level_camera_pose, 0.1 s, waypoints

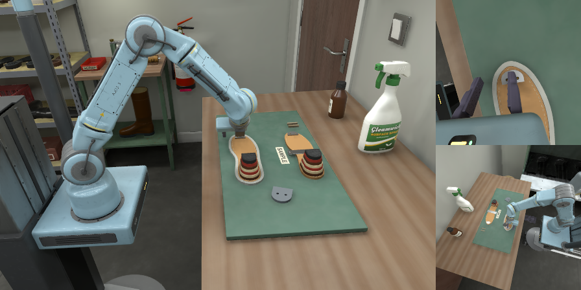R 50 543 957, 0 83 55, 100 -1 1, 45. Base. Camera 584, -2 52 85, 100 4 0
R513636489500583555600499501045 B500500500

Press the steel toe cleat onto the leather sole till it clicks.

R513634489498584554600501502045
